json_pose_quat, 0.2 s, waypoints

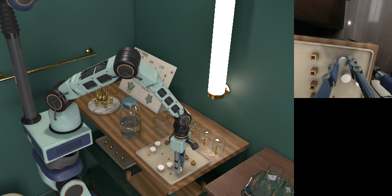R 411 -336 836, -1 0 -100, -93 -38 1, 28. Base. Camera -392 -1197 1894, 51 70 -51, 80 -59 -2
{"arm": {"position": [0.411, -0.336, 0.836], "rotation": [0.001, 0.830, -0.558, -0.003], "gripper": 0.028}, "base": [0.000, 0.000, 0.000]}

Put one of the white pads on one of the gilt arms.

{"arm": {"position": [0.411, -0.336, 0.846], "gripper": 0.020}}
